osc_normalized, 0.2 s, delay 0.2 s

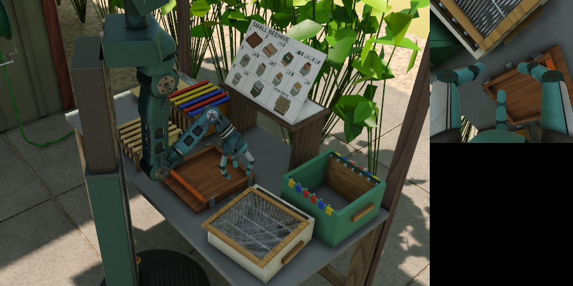R 350 27 163, 13 -12 -98, -85 50 -17, 67, tips 0 -42 152, 36 21 153, -36 21 153. Base. Camera 72 -1353 1360, 11 79 -61, 99 -13 1

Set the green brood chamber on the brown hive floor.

[0.248, -0.167, 0.057, 0.097, -0.006, -0.259, 0.09, 0.000, 0.000, 0.000, 0.000, 0.000, 0.000, 0.000, 0.000, 0.000, 0.000, 0.000, 0.000]
